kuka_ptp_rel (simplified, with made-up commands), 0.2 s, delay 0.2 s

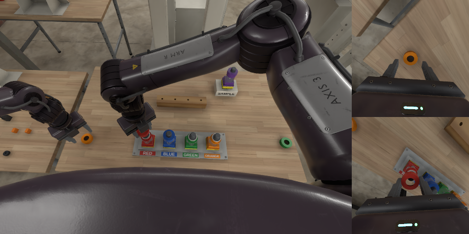R joints 97 -14 -109 88 -69 8 -28, 347 139 153, 0 0 -100, 64 -77 0, 46. L joints 90 82 -122 105 -58 -8 -24, 355 425 58, 0 0 -100, 70 -71 0, 64. Torso joints 933. Base. Head 2 62. Camera 120 7 695, 47 2 -88, 4 -100 0

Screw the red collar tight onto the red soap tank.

R: PTP_REL {A1 -0.60, A2 -0.01, A3 -0.63, A4 -0.30, A5 0.47, A6 -0.44, A7 -0.29}
R: GRIP(32.4)
L: PTP_REL {A1 -1.03, A2 -0.86, A3 -0.32, A4 -0.85, A5 1.38, A6 0.01, A7 -0.05}
